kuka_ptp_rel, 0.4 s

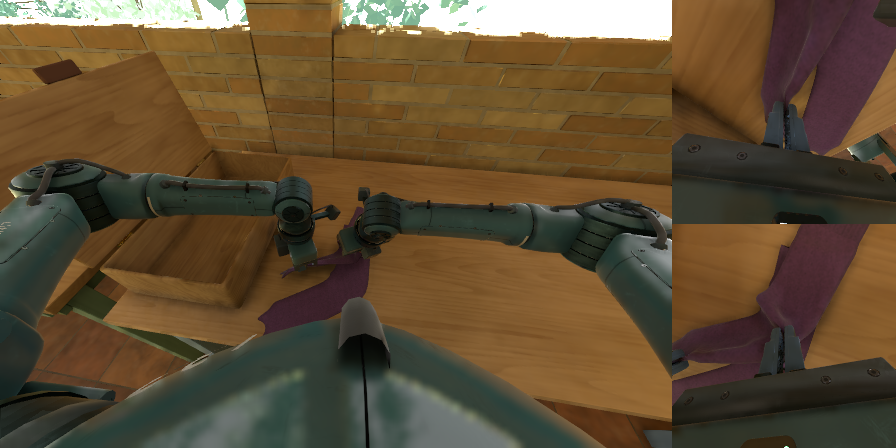R joints 73 25 -94 108 52 -74 63, 446 -15 58, 35 16 -92, 42 -91 1, 4. L joints 78 35 -95 113 74 -86 17, 384 115 61, 2 7 -100, -89 -46 -5, 4. Torso joints 394. Base. Head 5 48. Camera 108 7 520, 67 6 -74, 9 -100 0

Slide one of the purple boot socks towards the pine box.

R: PTP_REL {A1 -1.38, A2 -1.20, A3 -2.15, A4 8.12, A5 -1.16, A6 -5.46, A7 8.30}
R: GRIP(5.4)
L: PTP_REL {A1 -1.46, A2 2.81, A3 -3.17, A4 11.73, A5 -3.65, A6 0.00, A7 9.50}
L: GRIP(5.9)
